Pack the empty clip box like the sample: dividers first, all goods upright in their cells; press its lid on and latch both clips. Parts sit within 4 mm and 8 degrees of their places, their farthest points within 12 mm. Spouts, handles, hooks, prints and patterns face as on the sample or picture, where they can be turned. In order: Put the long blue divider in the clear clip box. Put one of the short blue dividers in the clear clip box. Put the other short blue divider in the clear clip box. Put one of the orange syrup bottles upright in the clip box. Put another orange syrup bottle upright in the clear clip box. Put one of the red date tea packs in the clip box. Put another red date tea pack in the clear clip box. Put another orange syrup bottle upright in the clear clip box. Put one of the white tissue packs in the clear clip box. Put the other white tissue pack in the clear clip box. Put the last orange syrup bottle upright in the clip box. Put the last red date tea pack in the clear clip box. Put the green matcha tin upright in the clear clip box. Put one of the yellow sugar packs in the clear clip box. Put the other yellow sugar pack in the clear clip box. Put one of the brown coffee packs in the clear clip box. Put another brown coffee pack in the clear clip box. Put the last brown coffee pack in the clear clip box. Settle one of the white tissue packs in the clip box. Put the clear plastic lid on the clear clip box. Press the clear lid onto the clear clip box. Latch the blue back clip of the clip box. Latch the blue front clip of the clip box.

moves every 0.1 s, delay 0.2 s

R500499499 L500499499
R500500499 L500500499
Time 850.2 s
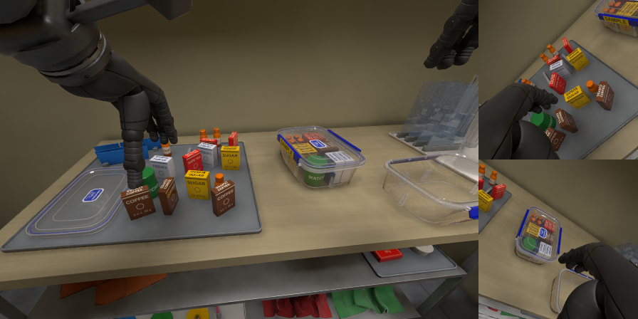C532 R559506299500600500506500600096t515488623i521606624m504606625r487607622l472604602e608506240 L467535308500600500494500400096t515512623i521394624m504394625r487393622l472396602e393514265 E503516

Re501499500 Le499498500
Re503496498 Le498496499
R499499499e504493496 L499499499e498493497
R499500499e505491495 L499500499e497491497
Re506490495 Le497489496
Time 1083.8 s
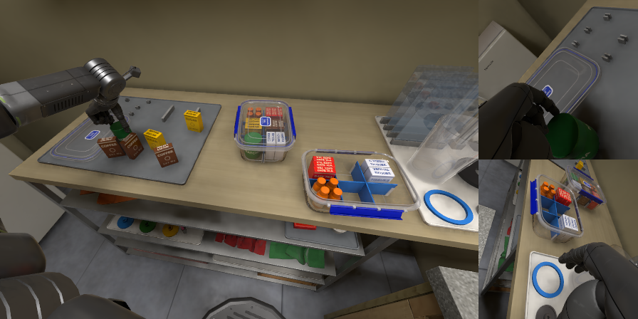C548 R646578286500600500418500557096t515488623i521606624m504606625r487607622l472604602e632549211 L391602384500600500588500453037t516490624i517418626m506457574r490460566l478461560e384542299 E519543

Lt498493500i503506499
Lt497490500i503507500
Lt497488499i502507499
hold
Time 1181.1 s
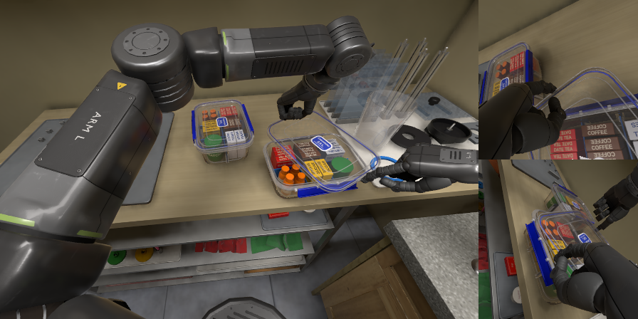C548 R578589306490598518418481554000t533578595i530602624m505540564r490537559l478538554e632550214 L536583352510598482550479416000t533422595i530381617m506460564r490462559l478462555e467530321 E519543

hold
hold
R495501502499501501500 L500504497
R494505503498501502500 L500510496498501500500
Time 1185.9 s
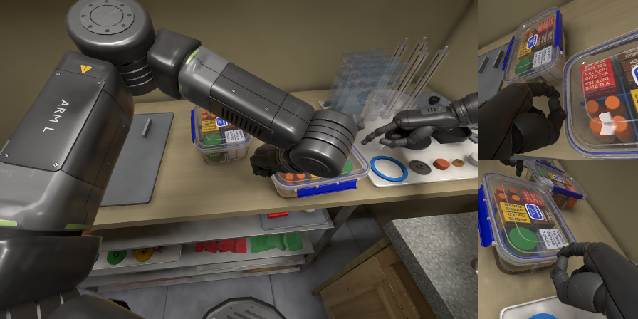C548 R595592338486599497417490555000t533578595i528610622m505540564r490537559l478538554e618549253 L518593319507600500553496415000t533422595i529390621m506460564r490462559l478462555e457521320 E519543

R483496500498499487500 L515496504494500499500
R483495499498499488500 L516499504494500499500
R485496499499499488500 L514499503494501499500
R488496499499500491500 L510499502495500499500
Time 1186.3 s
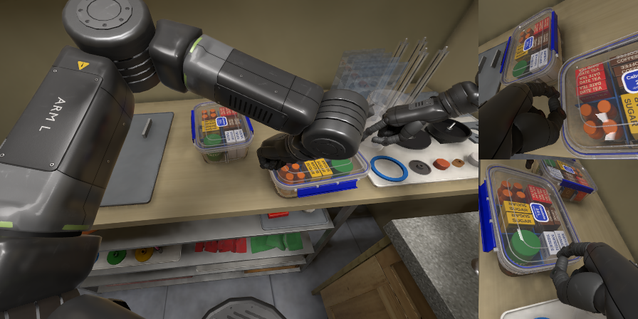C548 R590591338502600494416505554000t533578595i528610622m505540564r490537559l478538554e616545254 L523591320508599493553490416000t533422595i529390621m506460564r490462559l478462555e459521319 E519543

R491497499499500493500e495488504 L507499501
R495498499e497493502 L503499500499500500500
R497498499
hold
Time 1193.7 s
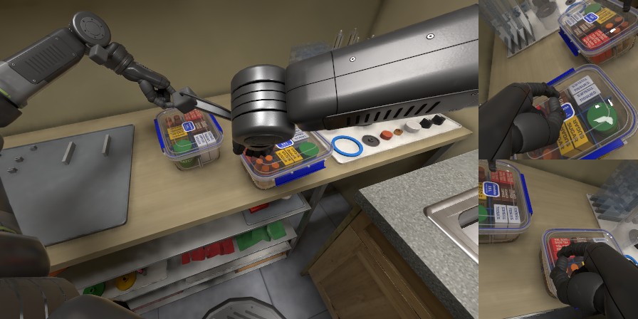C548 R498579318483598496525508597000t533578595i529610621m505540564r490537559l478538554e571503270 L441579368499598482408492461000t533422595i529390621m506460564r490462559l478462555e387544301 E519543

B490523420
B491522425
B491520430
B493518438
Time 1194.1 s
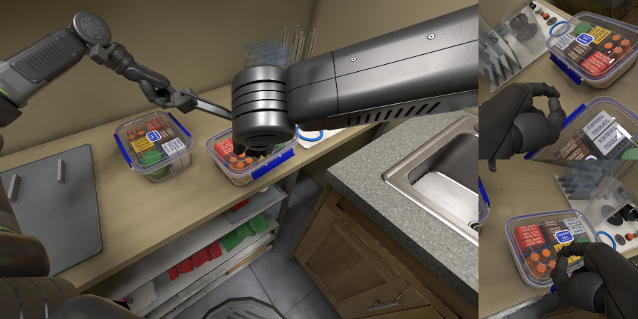C548 R498579318483598496525508597000t533578595i529610621m505540564r490537559l478538554e571503270 L441579368499598482408492461000t533422595i529390621m506460564r490462559l478462555e387544301 E519543

B494514449
B495511461
B496507472
B498504485
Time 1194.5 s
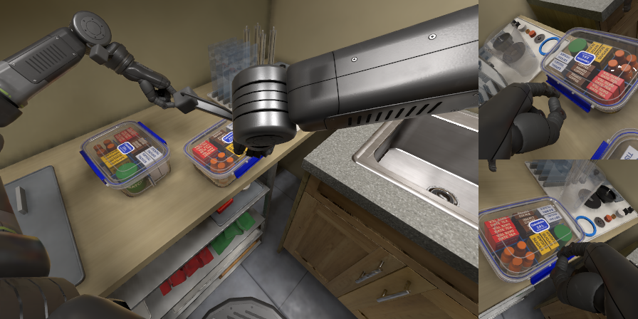C548 R498579318483598496525508597000t533578595i529610621m505540564r490537559l478538554e572503270 L441579368499598482408492461000t533422595i529390621m506460564r490462559l478462555e387544301 E519543

hold
hold
R501500499 B500500500
R502504498501500501500 L499503499499498499500
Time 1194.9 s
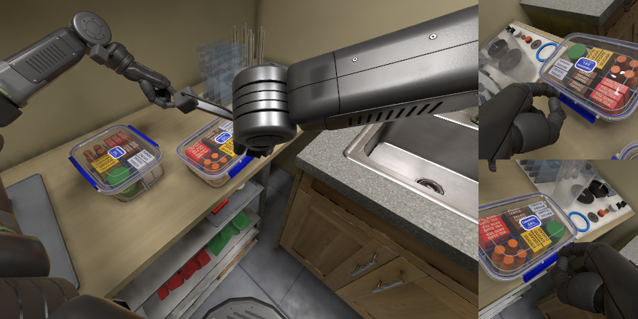C548 R498579318483598497525508597000t533578595i529610621m505540564r490537559l478538554e572503270 L441579368499598482408492461000t533422595i529390621m506460564r490462559l478462555e387544301 E519543

R503509496502500503500 L498508498497497498500
R505518494504500505500 L496517498495494496500
R508527493506500507500 L495525498492491495500
R509537492509500510500 L494535498489489492500
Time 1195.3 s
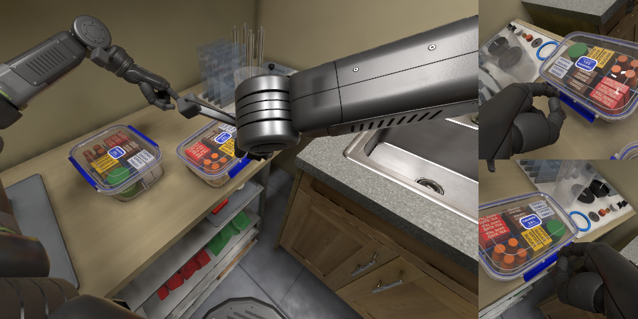C548 R499583317480598499525506597000t533578595i529610621m505540564r490537559l478538554e573505270 L440582368502598479410493458000t533422595i529390621m506460564r490462559l478462555e386545300 E519543

R509545492511500513500 L494542499487490489500
R507548493512500515500e528556519 L494546500486493487500
R504546496513500516500e532577520 L496545500487496486500e508518509
R499540500512500515500e529584515 L502539497488499486500
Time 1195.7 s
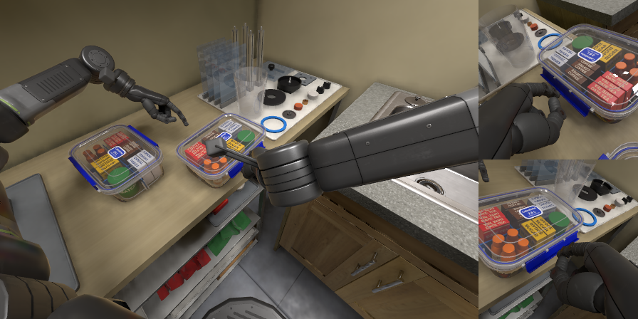C548 R501598315466593511524498597000t533578595i529610621m505540564r490537559l478538554e581517275 L438597367518592465415496448000t533422595i529390621m506460564r490462559l478462555e386551300 E519543

R495531504511500513500e520577508 L507529494490500488500
R492520506509500509500e510557504 L509519491493500491500
R492510506506500506500e502537502 L508509492496500495500
R494503504e500518501 L505502494498500497500
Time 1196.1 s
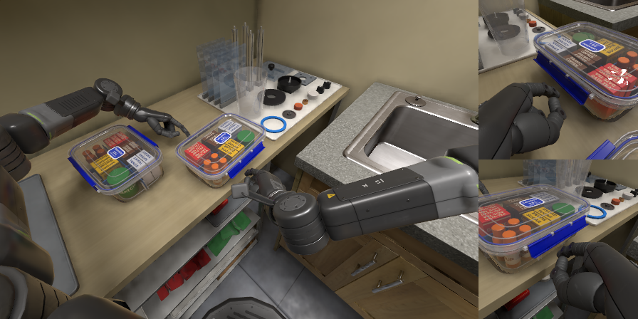C548 R499611316451584523525489596000t533578595i529610621m505540564r490537559l478538554e589545279 L440610365532582452415502447000t533422595i529390621m506460564r490462559l478462555e388557303 E519543

hold
R501499500501500500500
hold
L501499499
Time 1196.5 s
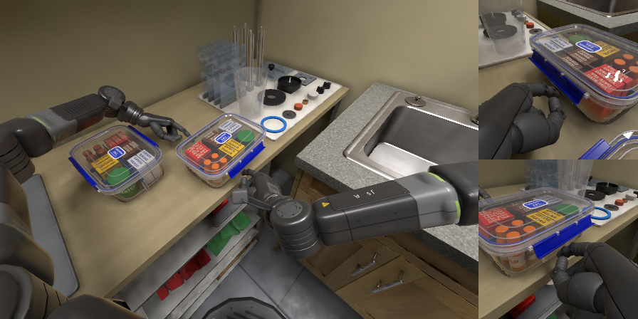C548 R498612318448582525525487596000t533578595i529610621m505540564r490537559l478538554e590550279 L441611364534580451415504447000t533422595i529390621m506460564r490462559l478462555e389558303 E519543

hold
R499497499 L502498498
R497495501e498503501 L504495496
R496493502e499506501 L505493496
R497493501e501508500 L504492496
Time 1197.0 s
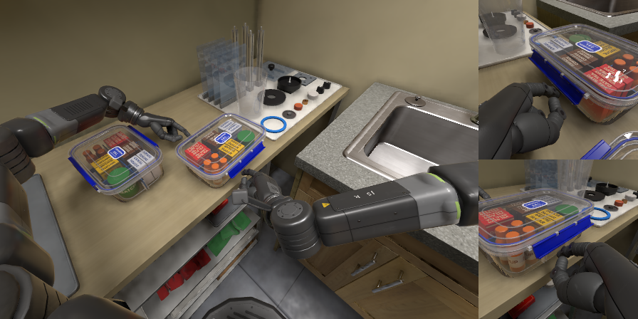C548 R497612318449582525525486596000t533578595i529610621m505540564r490537559l478538554e590550279 L442611364534580451415503447000t533422595i529390621m506460564r490462559l478462555e389558303 E519543

R499493500e503506499 L502493498
R501493498e502501499 L500492499501500500500
R502493497 L499493500
R502493496 L499494500
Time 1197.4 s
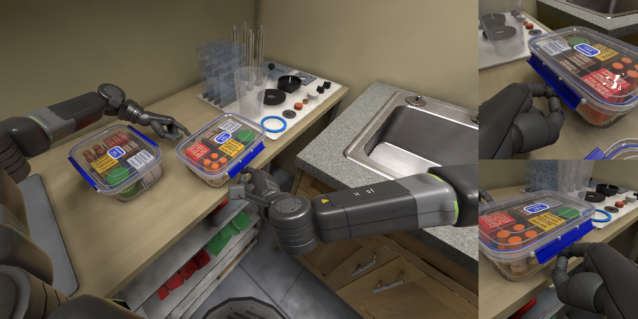C548 R497610319449582525526487596000t533578595i526608623m505540564r490537559l478538554e591553278 L442609363534580451416503446000t533422595i527392622m506460564r490462559l478462555e388557302 E519543

R503493497 L499494500
R503493496 L498493501
R503492496 L498492501
R503491496 L498491501
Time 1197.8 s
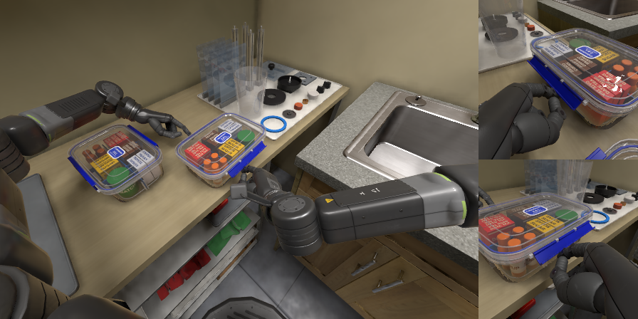C548 R498608318449582525526487596000t533578595i526608622m505540564r490537559l478538554e592551278 L442607364534581451416503446000t533422595i527391622m506460564r490462559l478462555e388556302 E519543

R503490498499500499500 L499489500501500501500
R502487499498500497500 L500486499503500503500
R500485499496500494500 L501485498505500505500
R498484500494499492500e487469504 L503484497507501508500
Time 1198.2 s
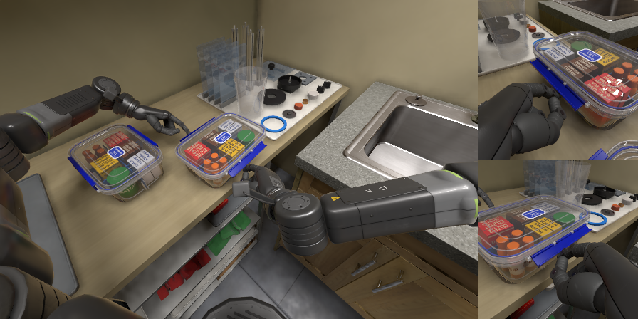C548 R499605317450583524526488596000t533578595i526607623m505540564r490537559l478538554e592548277 L441604365533582453416502446000t533422595i526392622m506460564r490462559l478462555e387555302 E519543

R497483501492499489500 L504484496509501510500
R496483503490499487500 L506484495511501513500
R494484504488499485500 L506486493512500514500
R493485505487499485500 L507486493513500516500
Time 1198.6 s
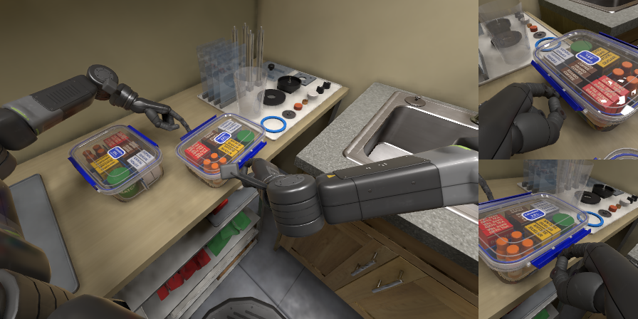C548 R499600317461591516525494597000t533578595i526607623m505540564r490537559l478538554e587537279 L441599365522590462416498446000t533422595i528391622m506460564r490462559l478462555e384552299 E519543

R493487505487499485500 L507488493513500515500
R494489504488499487500e471480504 L507489495511501513500
R497491501491500490500e479484502 L504490496508501509500
R501491498493500493500 L501490499506501507500
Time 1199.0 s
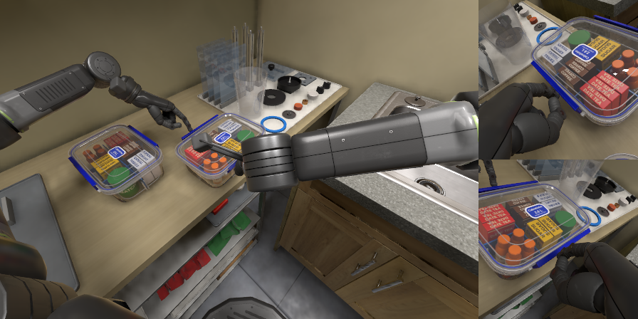C548 R497595319478598500525505597000t533578595i528609622m505540564r490537559l478538554e577527281 L443595363504597477417490445000t533422595i527391622m506460564r490462559l478462555e382549296 E519543

R505493495495500495500 L498492501505500505500
R507497493496499496500 L495497503504500504500
R507501493498500497500 L495501503502500503500
R504501496499500498500 L496502502
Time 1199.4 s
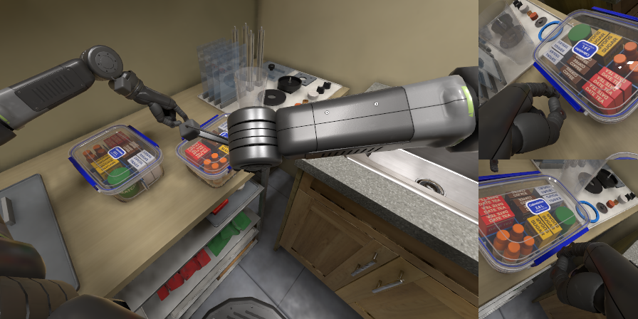C548 R498593318486599493525511596000t533578595i528610622m505540564r490537559l478538554e574524280 L442593364496599484418488445000t533422595i529390621m506460564r490462559l478462555e382548295 E519543

R502500498
L500499499
hold
R501500499 L501499498501500500500
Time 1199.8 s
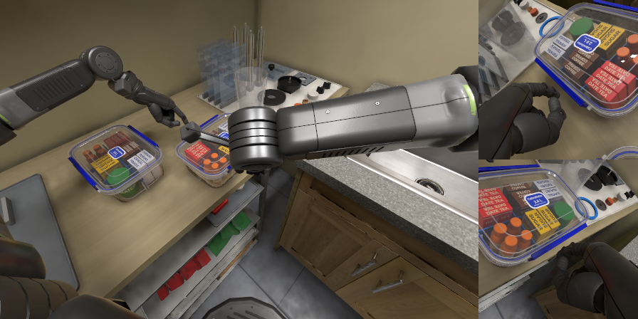C548 R499593317488599492525511596000t533578595i528610622m505540564r490537559l478538554e575523280 L441593365495599484418487445000t533422595i529390621m506460564r490462559l478462555e382548296 E519543

R500504500499500499500 L502503499502500501500
R500509501497500497500 L502508499503500503500
R500517502495500494500 L504516500505500506500
R500522504494500492500e483516510 L505522500507501508500
R498525505493500492500e482526512 L507525500507500508500e501499502
